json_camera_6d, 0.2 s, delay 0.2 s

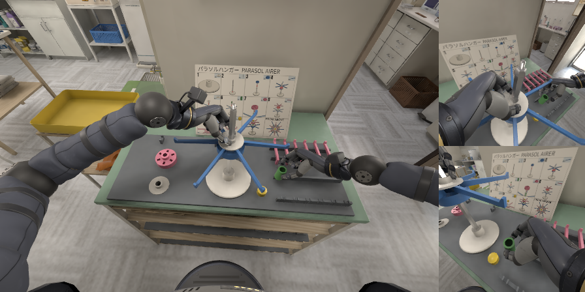R 209 81 600, -64 55 53, -14 -77 62, 12, tips 15 27 124, 16 63 125, 7 45 63, -10 42 56, -22 42 51. L 31 -30 512, 62 64 46, -33 74 -59, 15, tips 16 -24 124, 15 -63 126, 6 -45 63, -11 -43 56, -22 -41 51. Base. Head 0 51. Camera 628, 0 -63 -78
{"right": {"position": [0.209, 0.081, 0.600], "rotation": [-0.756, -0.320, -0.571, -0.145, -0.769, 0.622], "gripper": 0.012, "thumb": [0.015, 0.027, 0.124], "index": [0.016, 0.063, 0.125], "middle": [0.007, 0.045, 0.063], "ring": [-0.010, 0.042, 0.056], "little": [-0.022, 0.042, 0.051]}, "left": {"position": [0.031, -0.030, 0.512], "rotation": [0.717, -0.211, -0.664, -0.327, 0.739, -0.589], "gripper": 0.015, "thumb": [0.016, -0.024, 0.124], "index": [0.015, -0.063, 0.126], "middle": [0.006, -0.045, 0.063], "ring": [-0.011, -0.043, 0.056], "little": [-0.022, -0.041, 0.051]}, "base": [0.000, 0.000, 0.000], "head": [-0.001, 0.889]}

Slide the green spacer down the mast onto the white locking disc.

{"right": {"position": [0.229, 0.043, 0.503], "rotation": [-0.756, -0.322, -0.570, -0.154, -0.759, 0.633], "gripper": 0.000, "thumb": [0.017, 0.045, 0.119], "index": [0.018, 0.047, 0.119], "middle": [0.007, 0.044, 0.064], "ring": [-0.010, 0.043, 0.056], "little": [-0.021, 0.042, 0.051]}, "left": {"position": [0.015, -0.043, 0.502], "rotation": [0.717, -0.211, -0.665, -0.327, 0.740, -0.587], "gripper": 0.029, "thumb": [0.016, -0.012, 0.124], "index": [0.015, -0.079, 0.126], "middle": [0.007, -0.044, 0.066], "ring": [-0.011, -0.042, 0.059], "little": [-0.022, -0.040, 0.053]}, "base": [0.000, 0.000, 0.000], "head": [-0.001, 0.889]}
